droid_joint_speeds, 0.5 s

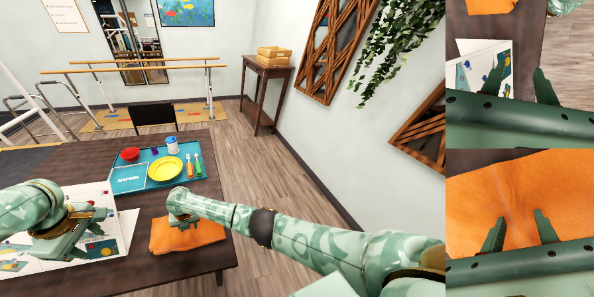R joints 43 -5 -60 59 62 -102 90, 436 27 14, -1 0 -100, -10 -100 0, 46. L joints 54 58 -58 122 110 -119 167, 382 269 217, 1 0 -100, -94 34 -1, 46. Torso joints 376. Base. Head -18 40. Camera 133 -26 678, 73 -24 -64, -31 -95 0

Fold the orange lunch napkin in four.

[0.02, -0.01, 0.01, -0.03, 0.01, 0.02, -0.04, 0.84, 0.00, 0.00, 0.00, 0.00, 0.00, 0.00, 0.00, 0.58, 0.000, 0.000, 0.000, 0.000, 0.00, 0.00]
